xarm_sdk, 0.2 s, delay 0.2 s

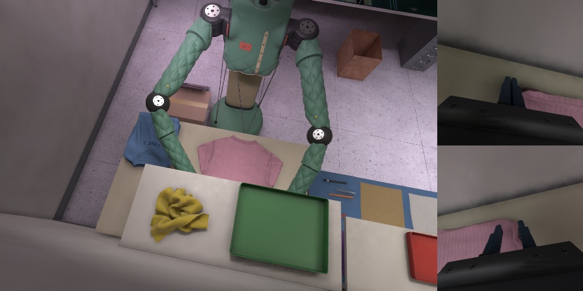R 1103 -143 83, 70 0 -71, 0 -100 0, 34. L 1170 283 25, 70 -1 -71, 0 -100 1, 2. Camera 1159 -45 1434, -38 -3 -93, -18 98 4
right.set_servo_cartesian([1103.4, -142.5, 82.6, -179.8, -44.8, -0.1])
right.set_gripper_position(259)
left.set_servo_cartesian([1169.8, 283.4, 25.1, 179.5, -44.8, 0.2])
left.set_gripper_position(15)

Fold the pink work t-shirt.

right.set_servo_cartesian([1088.6, -139.5, 83.8, -179.9, -44.7, -0.1])
right.set_gripper_position(282)
left.set_servo_cartesian([1170.4, 282.9, 25.1, 179.4, -44.9, 0.2])
left.set_gripper_position(0)
